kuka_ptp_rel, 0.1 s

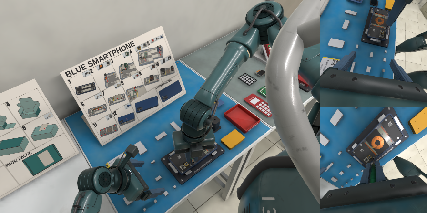R joints 95 35 -117 124 -101 67 -47, 335 -117 883, 1 1 -100, -68 -73 -1, 12. L joints 50 33 -69 98 89 -65 -53, 401 8 866, -16 -62 -76, -97 25 0, 100. Torso joints 420. Base. Camera 151 191 1525, 46 -48 -75, -77 -64 -7

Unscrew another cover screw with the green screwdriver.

R: PTP_REL {A1 0.45, A2 -0.05, A3 -0.48, A4 -0.05, A5 0.22, A6 -0.51, A7 -12.28}
R: GRIP(0.0)
